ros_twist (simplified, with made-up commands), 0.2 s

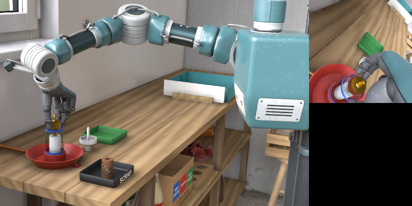R 602 -119 121, 1 0 -100, -26 -96 0, 47, tips 14 16 124, 24 79 125, 6 77 125, -10 39 63, -21 39 58. Base. Camera 306 1106 502, 1 -97 -25, -100 -2 4

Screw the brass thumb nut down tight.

twist: {linear: {x: -0.001, y: -0.003, z: 0.001}, angular: {x: 0.01, y: 0.00, z: 1.04}}
gripper: {position: 0.046}
thumb: {thumb_x: 0.000, thumb_y: 0.000, thumb_z: 0.000}
index: {index_x: 0.000, index_y: 0.000, index_z: 0.000}
middle: {middle_x: 0.005, middle_y: 0.002, middle_z: 0.000}
ring: {ring_x: 0.000, ring_y: 0.000, ring_z: 0.007}
little: {little_x: -0.001, little_y: -0.001, little_z: 0.006}
cmd_vel: {linear: {x: 0.000, y: 0.000}, angular: {z: 0.00}}
